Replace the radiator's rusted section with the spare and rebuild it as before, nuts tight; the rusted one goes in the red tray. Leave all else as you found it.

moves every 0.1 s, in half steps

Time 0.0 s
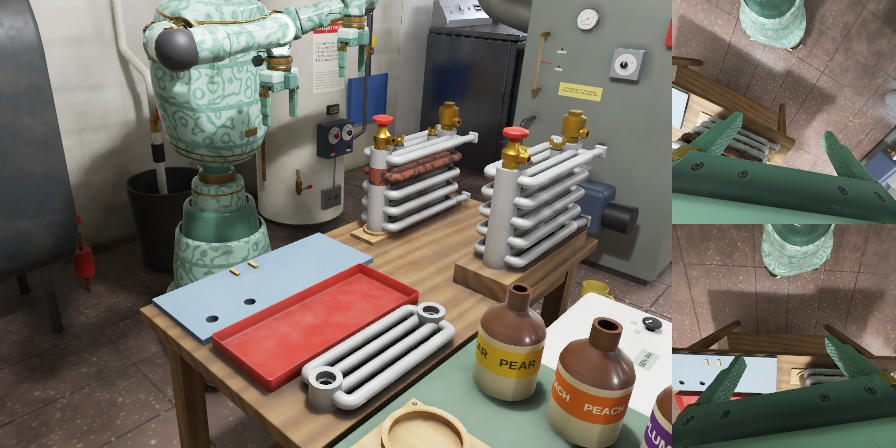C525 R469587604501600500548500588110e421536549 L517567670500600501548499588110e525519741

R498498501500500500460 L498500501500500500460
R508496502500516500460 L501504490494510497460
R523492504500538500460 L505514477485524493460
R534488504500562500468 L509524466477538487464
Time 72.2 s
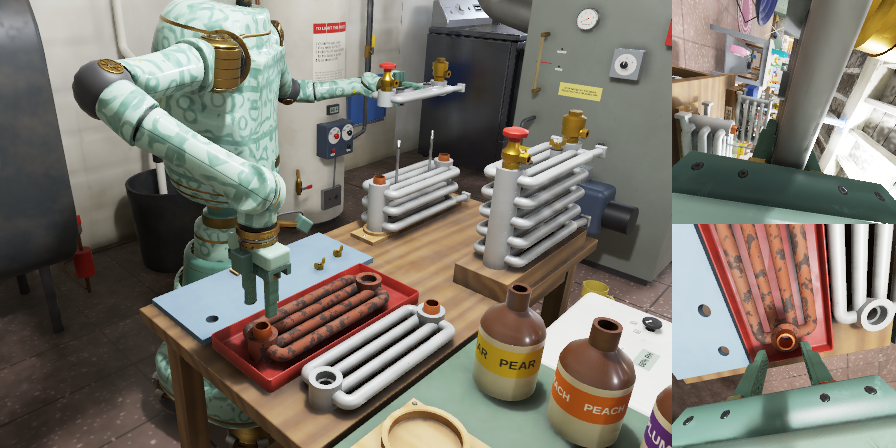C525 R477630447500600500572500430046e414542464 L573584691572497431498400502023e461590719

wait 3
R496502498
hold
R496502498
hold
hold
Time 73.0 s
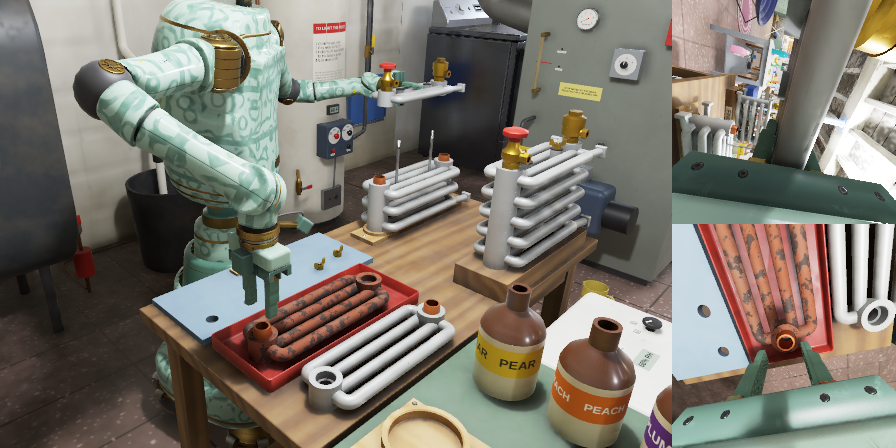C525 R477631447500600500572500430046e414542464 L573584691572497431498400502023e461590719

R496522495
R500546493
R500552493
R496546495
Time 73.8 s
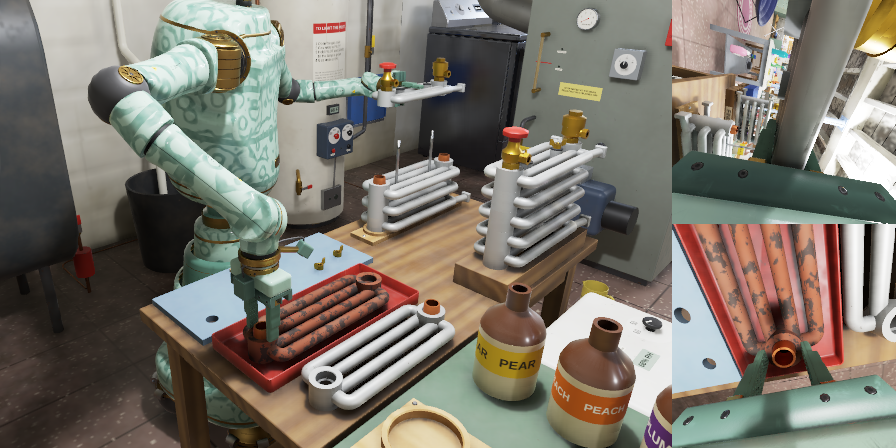C525 R477642447500600500572500430046e421543462 L573584691572497431498400502023e461590719

R496500498500500500460
R496500498500500500460
R496500498500500500469
hold
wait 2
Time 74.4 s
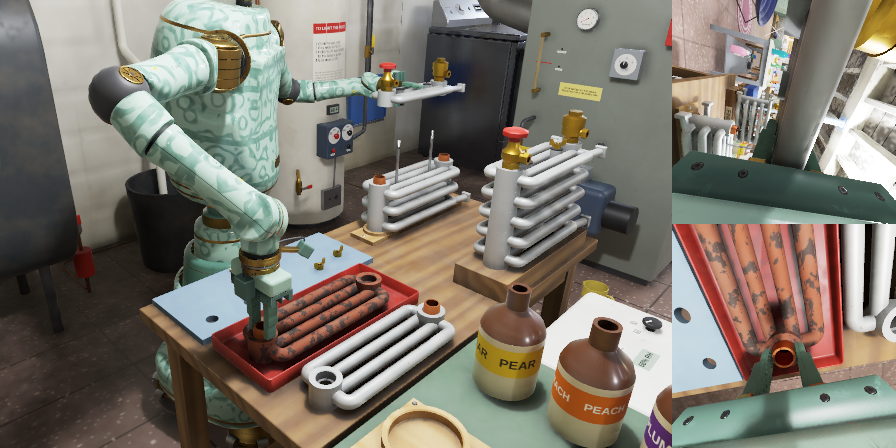C525 R477642447499600500572500430031e421543462 L573584691572497431498400502023e461590719

hold
hold
R498484497
R498466497e479500506
R496460498
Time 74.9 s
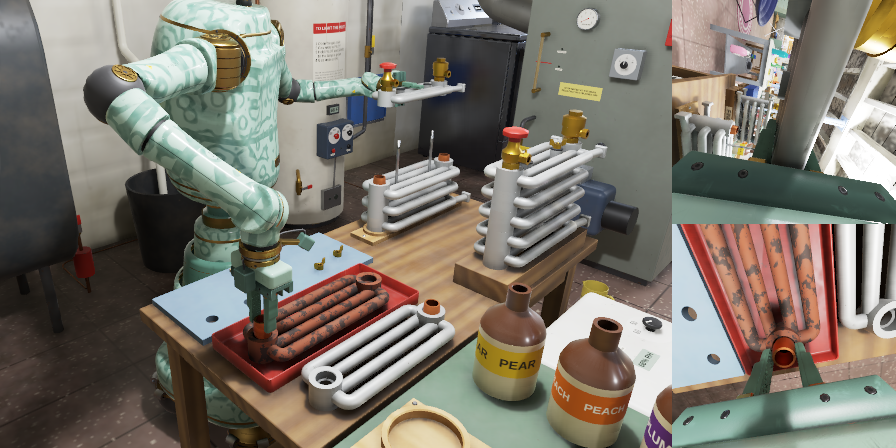C525 R478637447500600500571500430031e419543463 L573584691572497431498400502023e461590719

R498462494
R513466478
R534470459
R556474435
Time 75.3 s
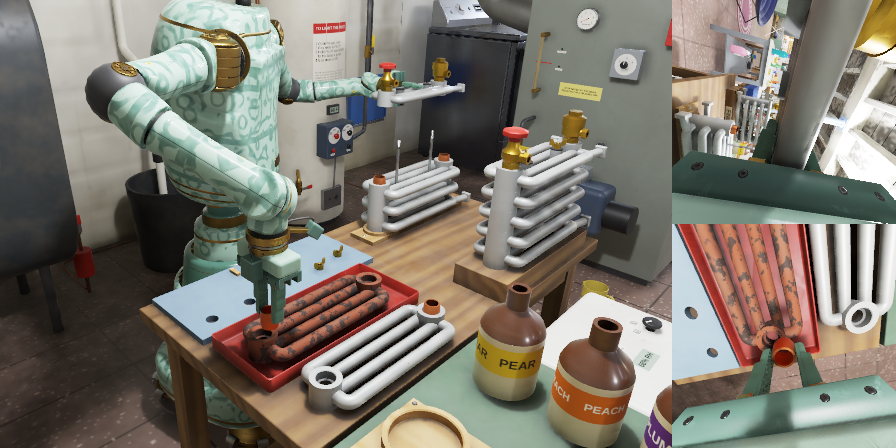C525 R483630440499600500571501430031e420542462 L573584691572497431498400502023e461589719

R571480419
R575496413
R573512417
R558516434
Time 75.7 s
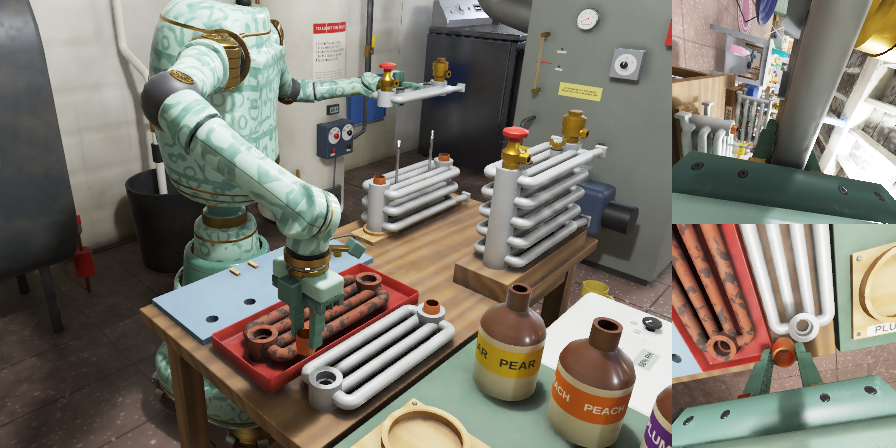C525 R500630423499600501571502430031e442544459 L573584691572497431498400502023e461589719

R538514454
R515508474
hold
hold
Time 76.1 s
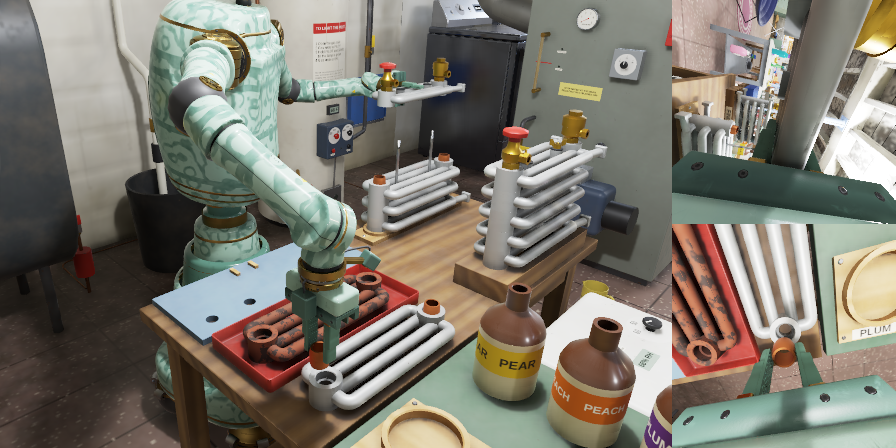C525 R504632419499600500571501430031e452547460 L573584691572497431498400502023e461589719

hold
hold
R506522501
R512542503
R508552501
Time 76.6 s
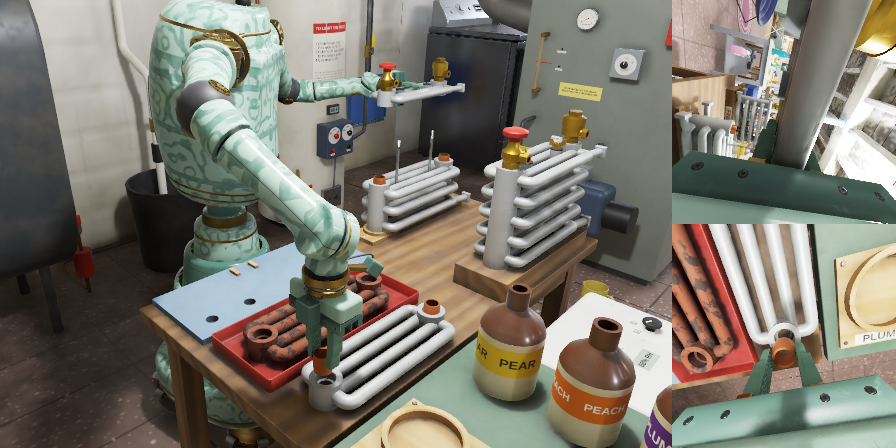C525 R506636420499600500571501430031e456549461 L573584691572497431498400502023e461589719

R502552499
R496532498
hold
R495502496
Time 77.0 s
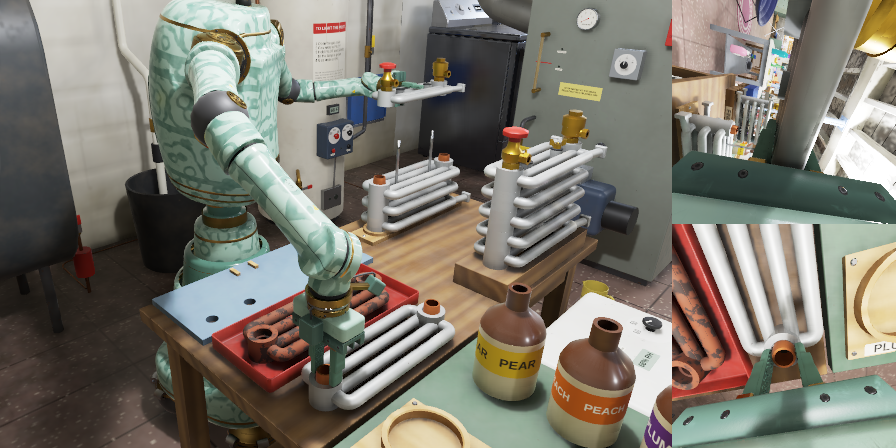C525 R506643420500600500571501430031e460552462 L573584691572497431498400502023e461589719

hold
R495502496499500498515
hold
hold
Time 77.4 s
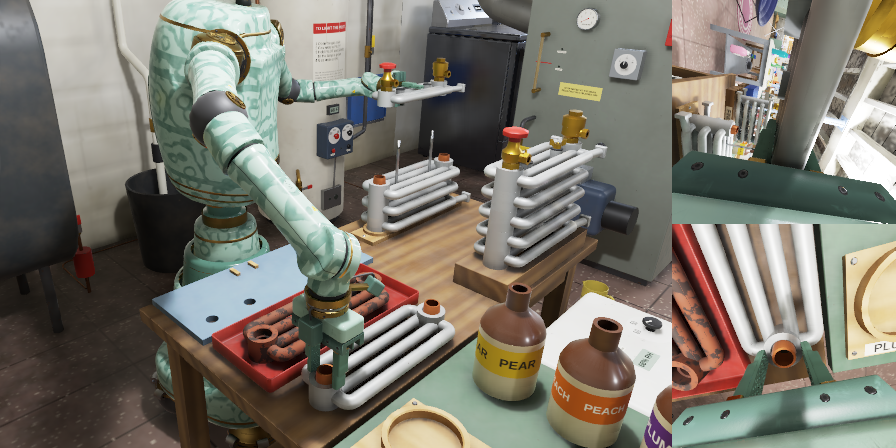C525 R506644420500600500571500430046e459552462 L573584691572497431498400502023e461589719

hold
R496494498
R496472498
R498450501502500499512
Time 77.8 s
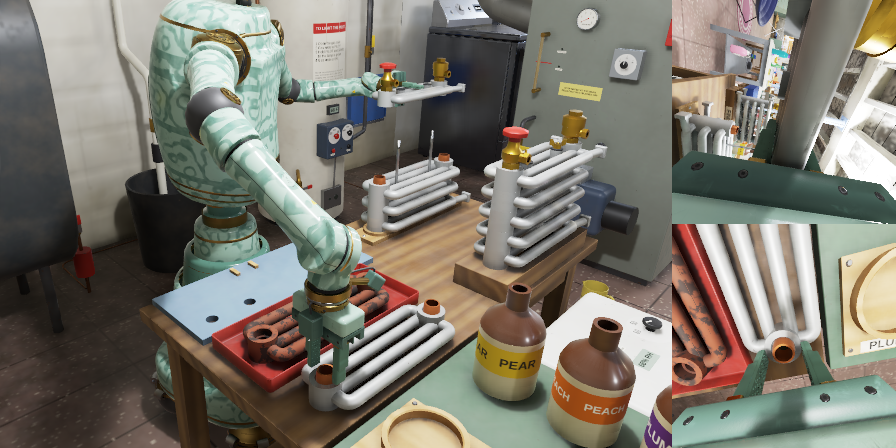C525 R506638420500600500571500430058e456549461 L573584691572497431498400502023e461589719

R505446516
R515452536
R530456563
R544460582
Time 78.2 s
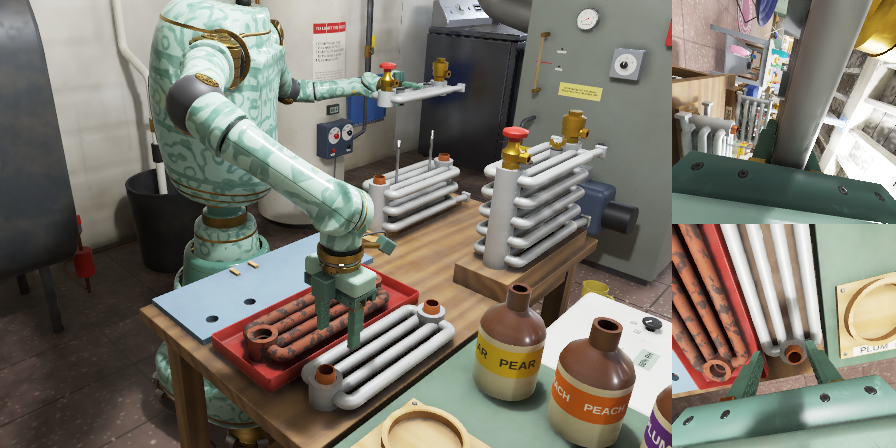C525 R512629431500600500571500430058e451546460 L573584691572497431498400502023e461589719

R561474581
R573490570
R566500548e563498510
R549500528
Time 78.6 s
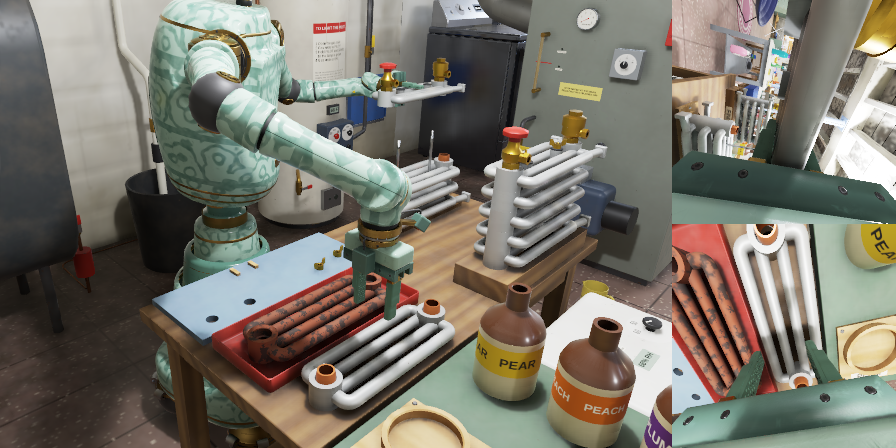C525 R527627445500600500571500430058e459545461 L573585691572497431498400502023e461590719

R524498512
hold
hold
hold
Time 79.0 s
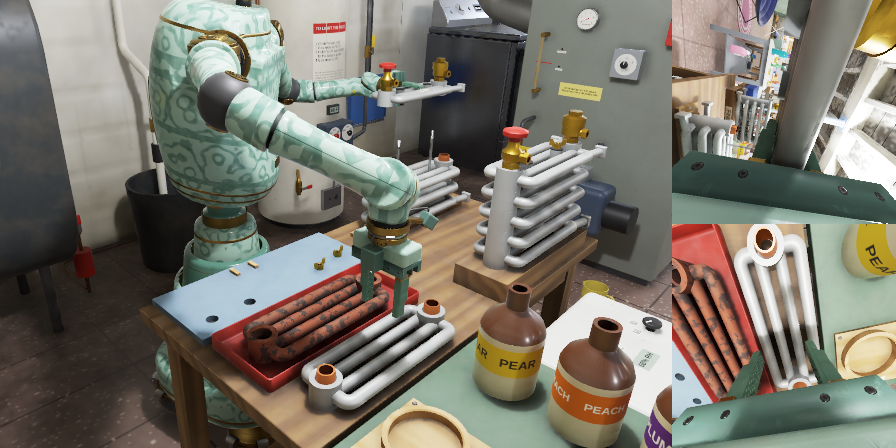C525 R529626446500600500571500430058e463545462 L573584691572497431498400502023e461590719

hold
R499524496
R502550493
R502564493
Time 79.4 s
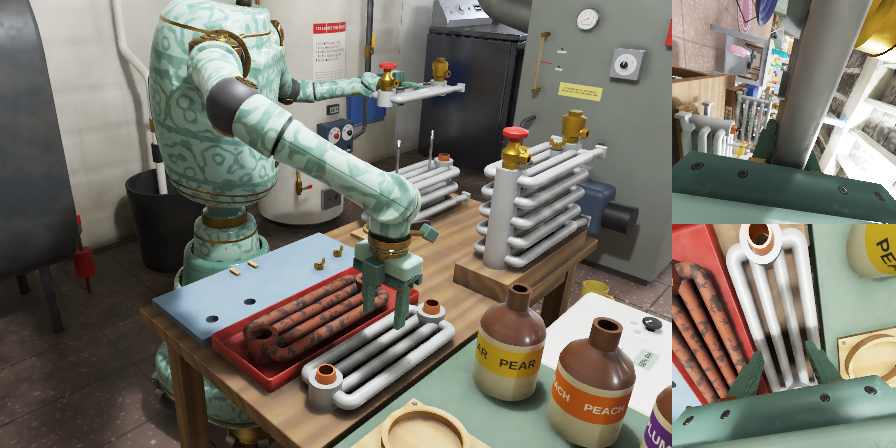C525 R530634445500600500571500430058e466547463 L573584691572497431498400502023e461590719

R501566494
R498564497
R495558496
R495550496
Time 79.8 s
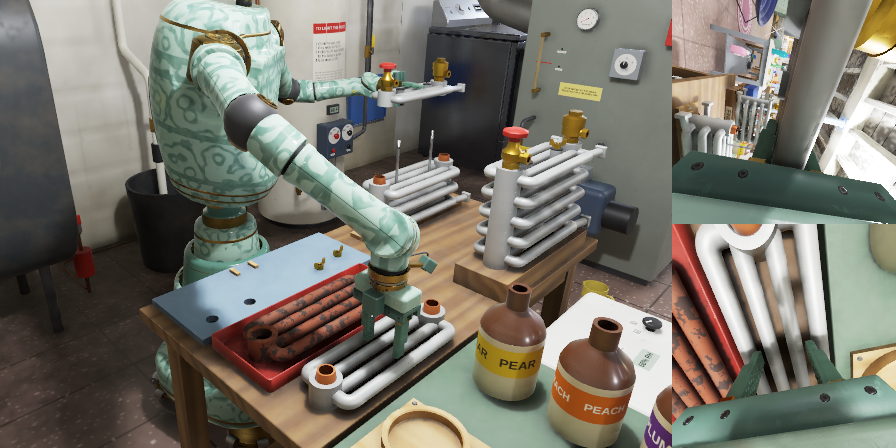C525 R530649445500600501571501430058e473555467 L573584691572497431498400502023e461590719

R498540497
R498524497
hold
hold
hold
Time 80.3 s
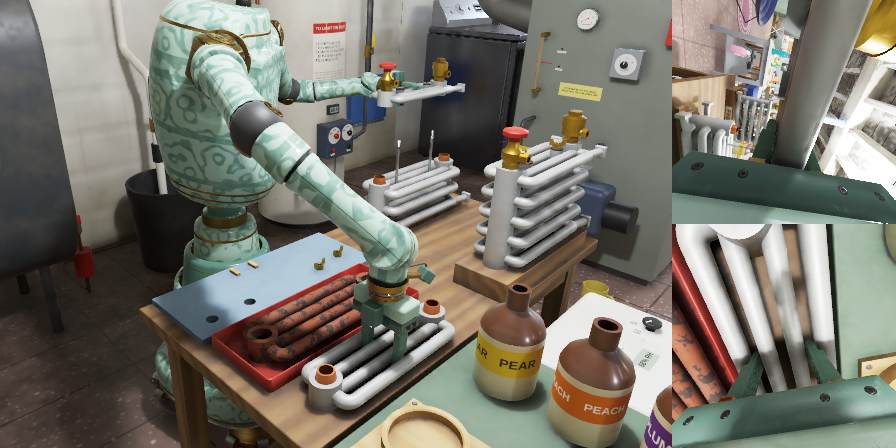C525 R530652445500600500571500430058e474557468 L573584691572497431498400502023e461590719

R496500495500500500460
R496500495500500500460
R496500495500500500460
R498500497500500500490
R498500497500500500490
R498500497500500500490
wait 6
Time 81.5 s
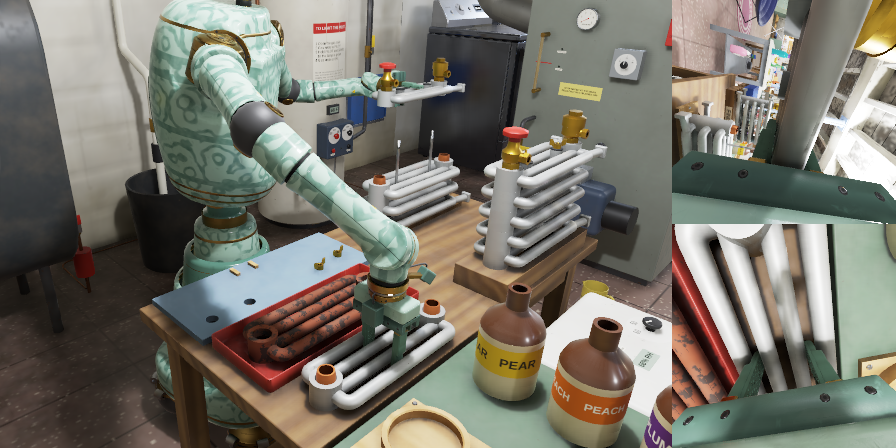C525 R530652445499600500571501430055e474557468 L573584691572497431498400502023e461590719

R499498496
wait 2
R499470496
R498440497
R500414510
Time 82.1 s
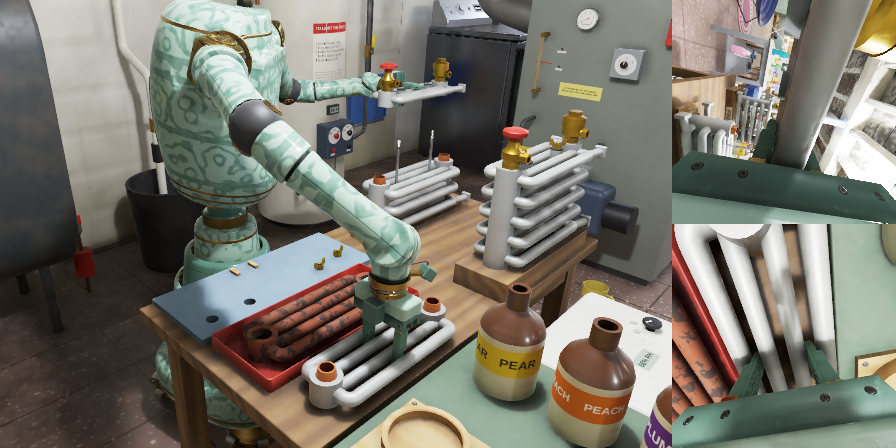C525 R530649445498600500572501430055e472555466 L574585690572498431498400502023e461590719

R496390528
R497392545
R497406560502502496500
R498416574
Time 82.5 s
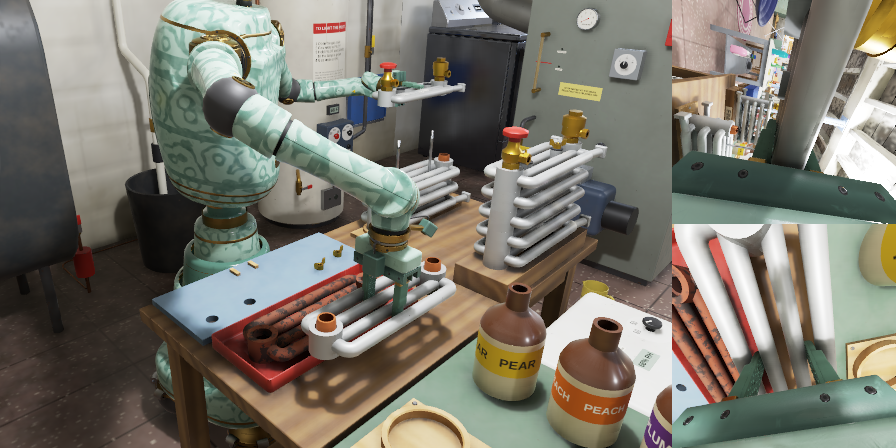C525 R530631454499600499571501430055e463546462 L573584691572497431498400502023e461590719

R501416582
R503418590
R505424594
R507430595
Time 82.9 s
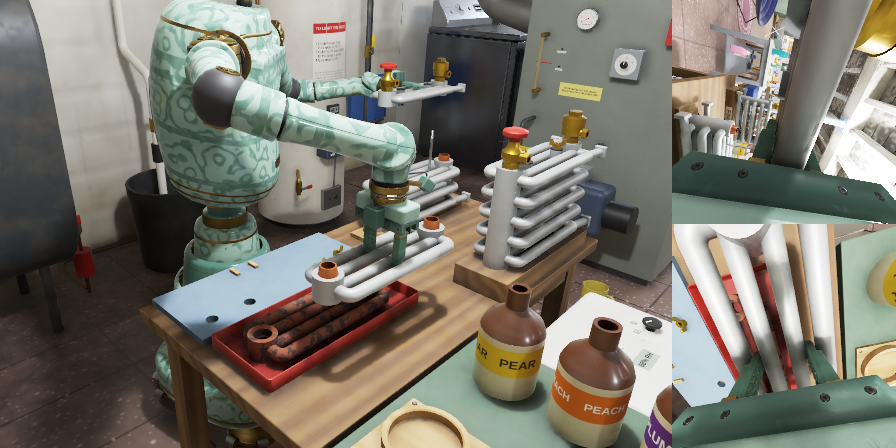C525 R530618472499600499571501429055e461542462 L573584691572497431498400502023e461590719

R511434597e522480506
R513440600e536480511
R515444604e544482515
R517450602e553482520
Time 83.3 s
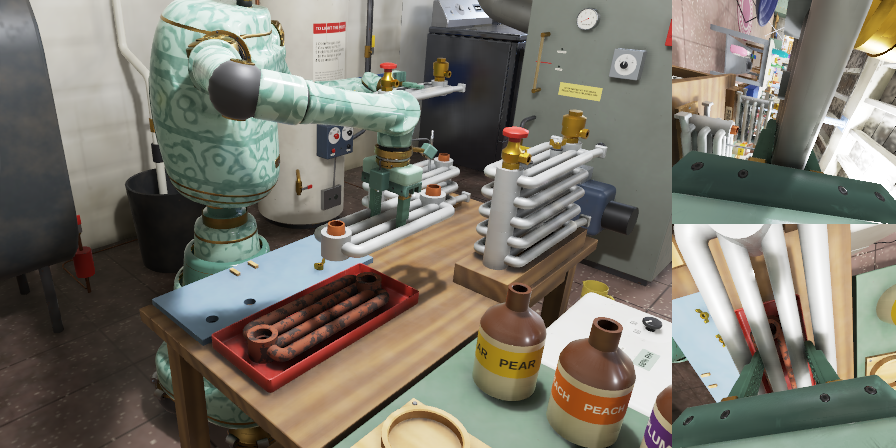C525 R534609494499600500570501429055e468539464 L573585691572497431498400502023e461590719

R522452599e560480527
R523454600e564484532
R526454601e570486540
R526454601e568482544
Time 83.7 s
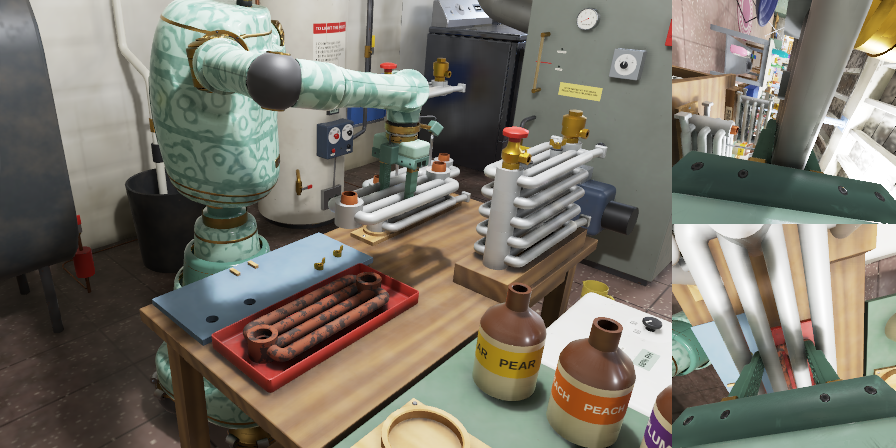C525 R539604516498600500570501429055e483537471 L573585691572498431498400502023e461590719

R529452598e570478553
R528450597e569480558
R528446597e565480563
R526442598e557472565
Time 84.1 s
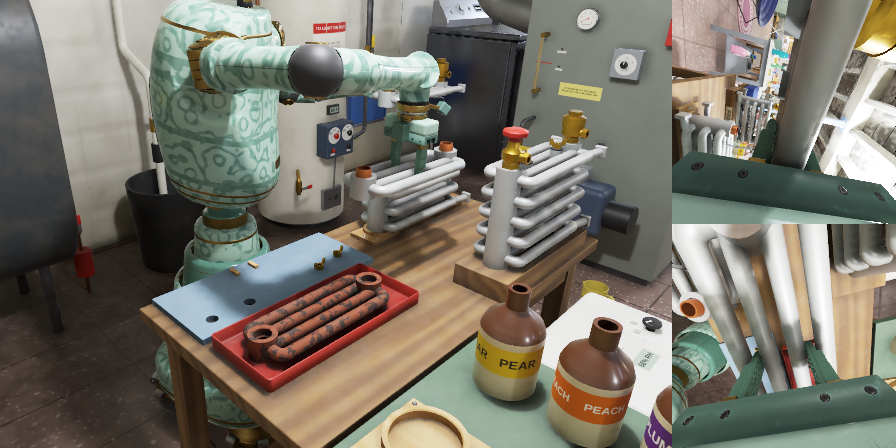C525 R547598538498600500571501429055e498534483 L573585691572498431498400502023e461590719

R522442596e553470570
R519442596e549476571
R519442596e545476576
R518442597e540470583
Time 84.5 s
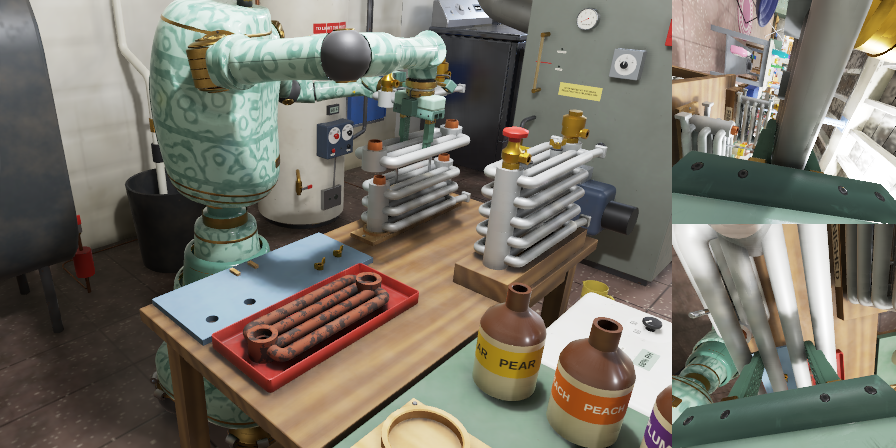C525 R552590559498600500571501429055e510530500 L573585691572498431499400502023e461590719

R513446598e534472585
R512452599e529484586
R510460600e527484595
R509474601e521490597
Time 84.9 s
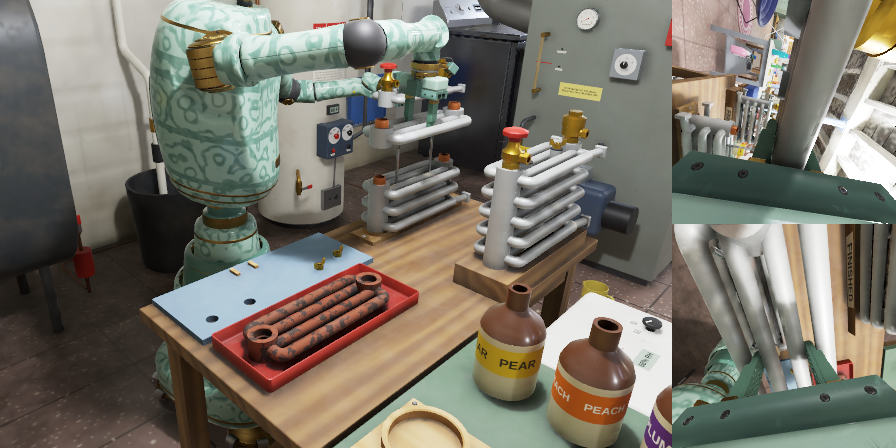C525 R557584582498600500571501429055e517527520 L573585691572497431498400502023e461590719

R508484597e515500596
R503492580502498496500e509504581
R501494557e503502560
R496490528e500502530
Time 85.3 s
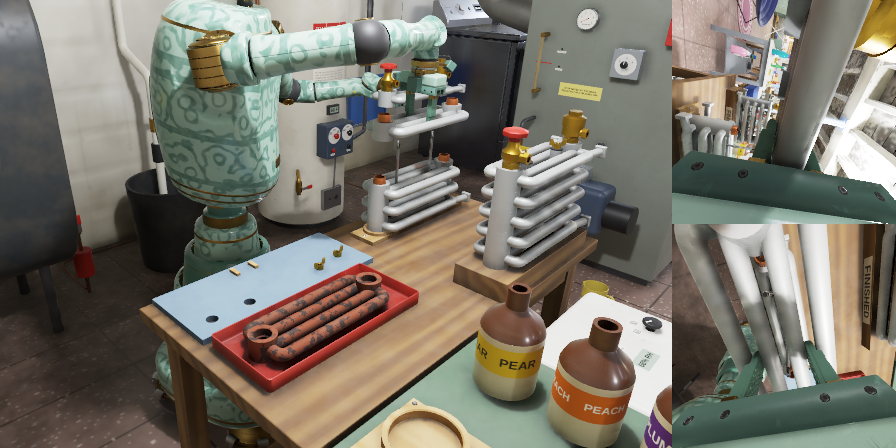C525 R559587600499600500571501430055e519529538 L573585691572497431498400502023e461590719

Re499496506
Re500490500
hold
hold
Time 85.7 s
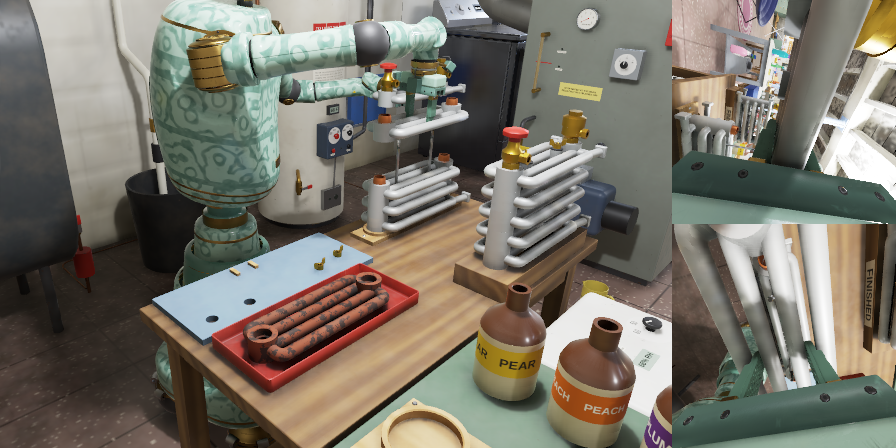C525 R559587601499600500571501430055e519530539 L573585691572497431498400502023e461590719

hold
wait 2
R489478496
R486476495
hold
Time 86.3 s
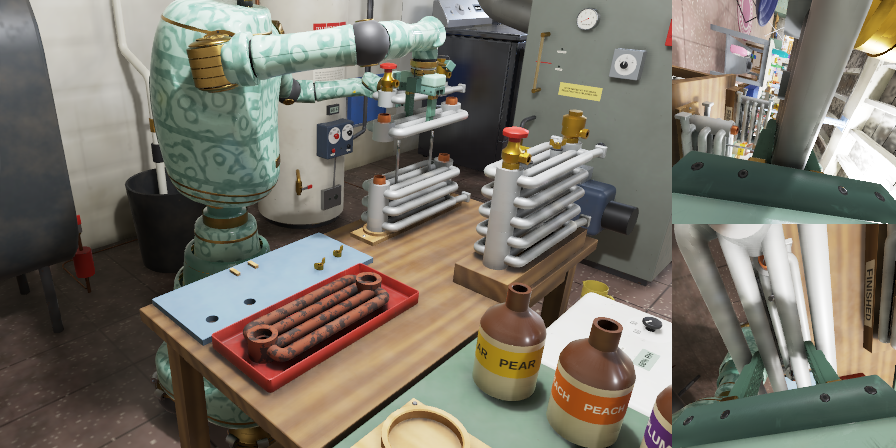C525 R559586601499600500571501430055e519530538 L573585691572497431498400502023e461590719

hold
hold
R486500495500500500500
R484520495500500503500
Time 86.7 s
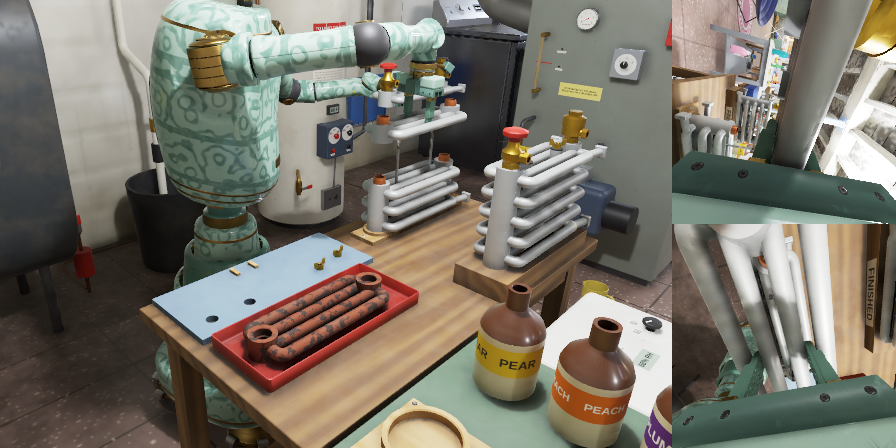C525 R558589601499600500571501430055e519530538 L573585691572497431498400502023e461590719

R485534494
R490534497
R490532497
R489528496
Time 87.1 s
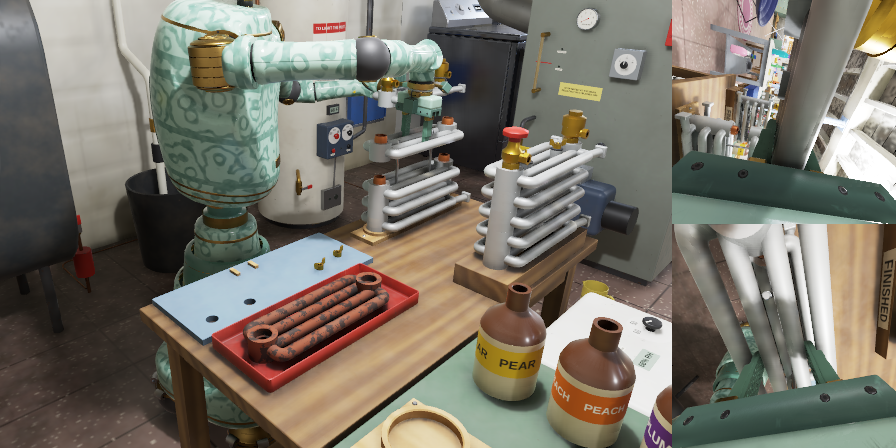C525 R557601601498600500571502430055e520537538 L573585691572497431498400502023e461590719

R491524494
R492522496
R493520498
R492518496
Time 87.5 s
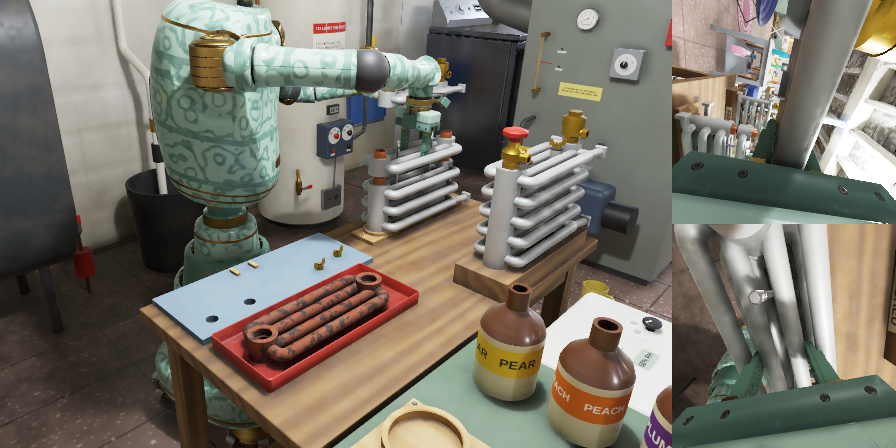C525 R557611601498600500571502430055e520543538 L573585691572497431498400502023e461590719

R490514497
R492506496
R490494497
R490484497
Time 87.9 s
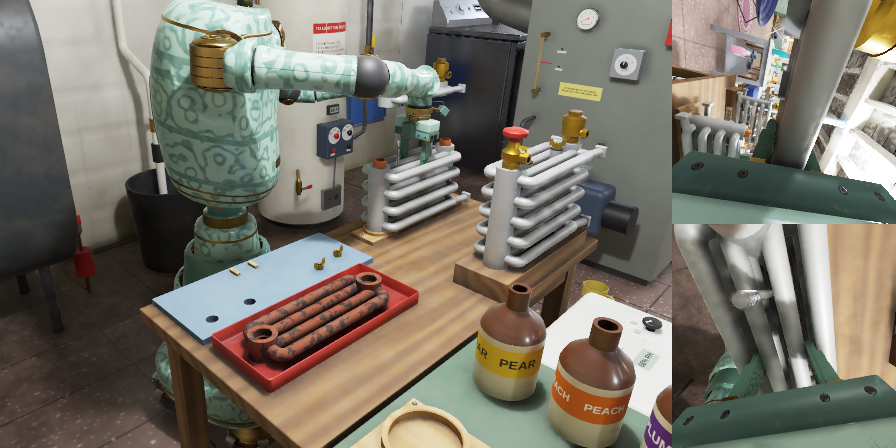C525 R557615601498600500571501430055e520547539 L573585691572497431498400502023e461590719

hold
hold
R490494497500500500510
R490496497500500500503
R490480497
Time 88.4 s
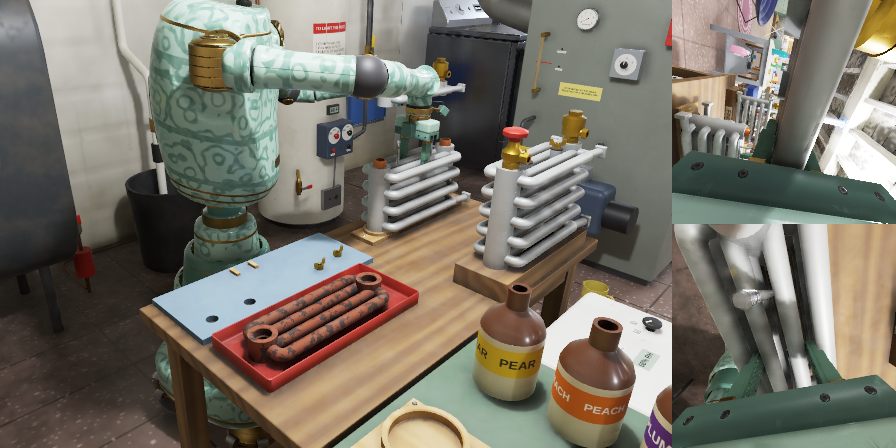C525 R557615601498600500571501430057e520547539 L573585691572497431498400502023e461590719

R490440497
R493436498
R492438496
R486430488500500500484
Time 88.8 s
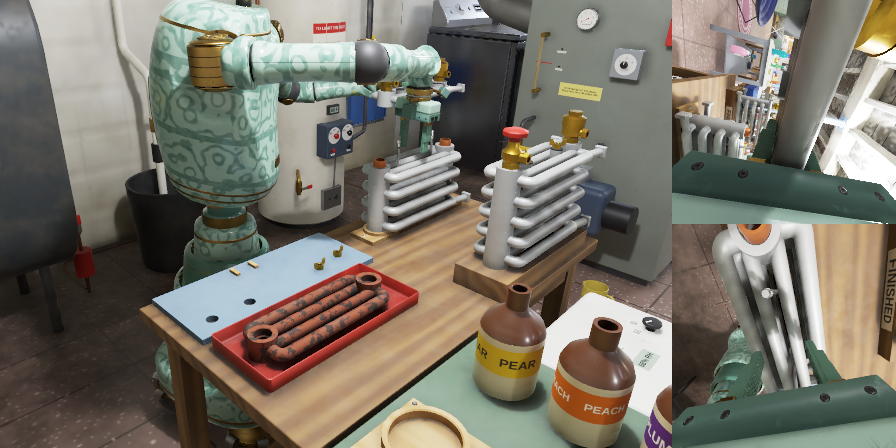C525 R557601601498600500571501430044e520539538 L573585691572497431498400502023e461590719

R478418474
R458428451500502500500
R433448425500504500500
R418474404
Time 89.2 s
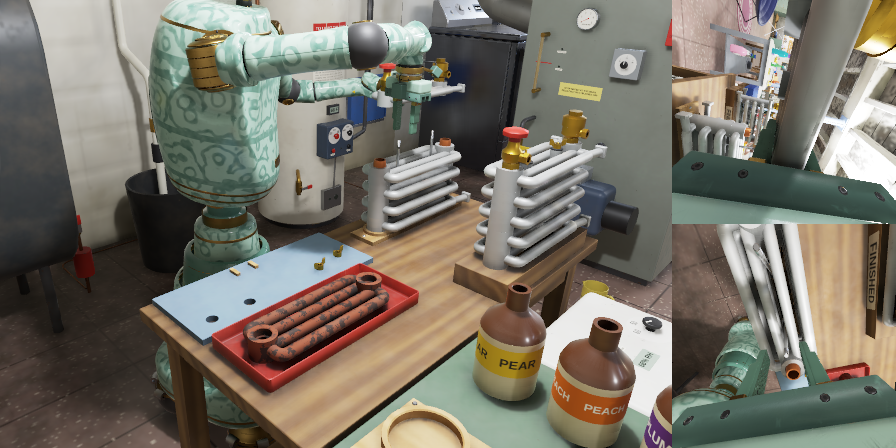C525 R547588589499600500571501429042e518530524 L573585691572497430498400502023e461590719

R415496397500504500500
R415512394
R416526395500504503500
R425538394500506503500
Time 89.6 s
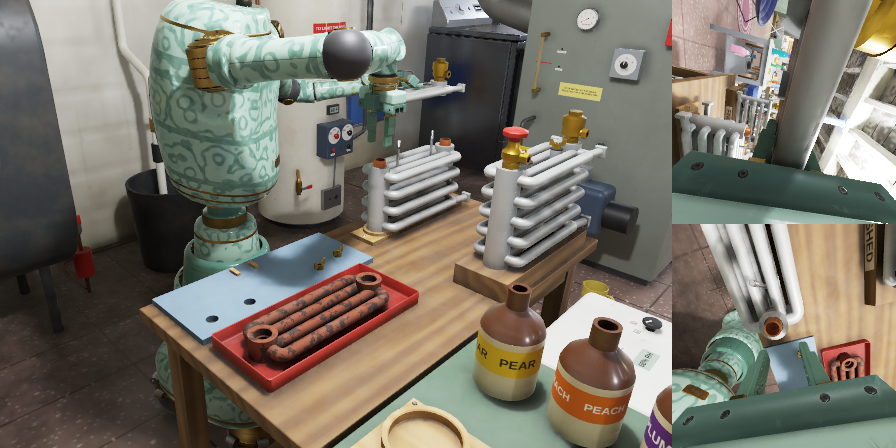C525 R530592566499600500568501427042e509531499 L573585691572497431498400502023e461590719

R436548388500508500500
R446554388500508500500
R450556387498506501500
R449556386498504501500
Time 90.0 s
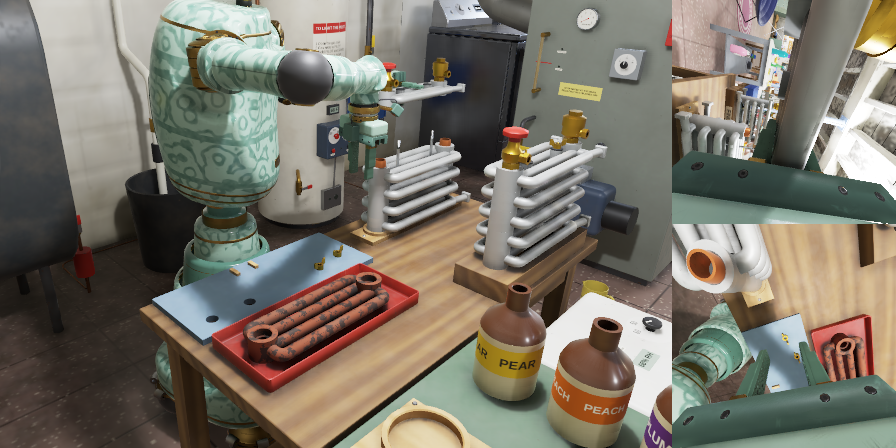C525 R520604542500600500564500424042e492537478 L573585691572497431498400502023e461590719

R447554390500504500500
R444554392500504500500
R442556393
R442558396
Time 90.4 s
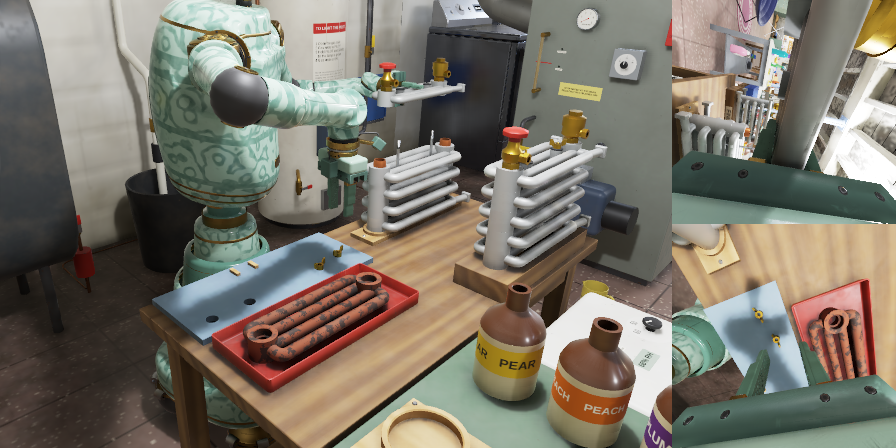C525 R509617519500600501563501422042e467543464 L573584691572497431498400502023e461590719

R443558401499502498500
R449552413
R459542433
R474526459
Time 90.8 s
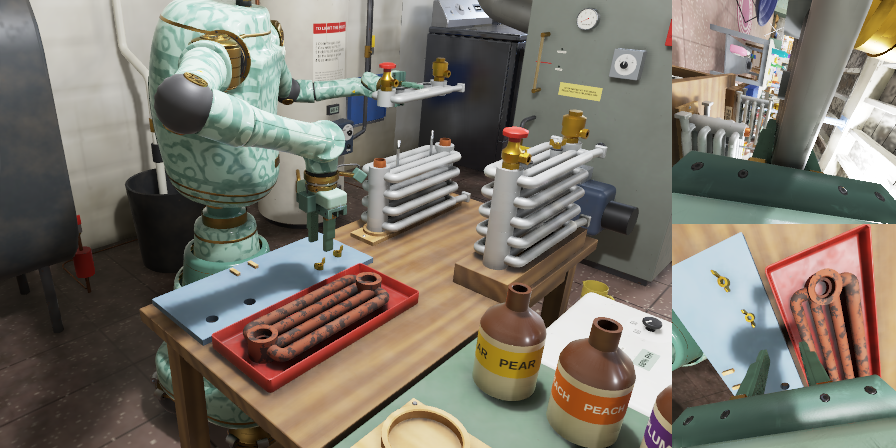C525 R499628502500600500562500422042e447545459 L573584691572497431498400502023e461590719

R487510482
hold
R496498498
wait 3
R499500498
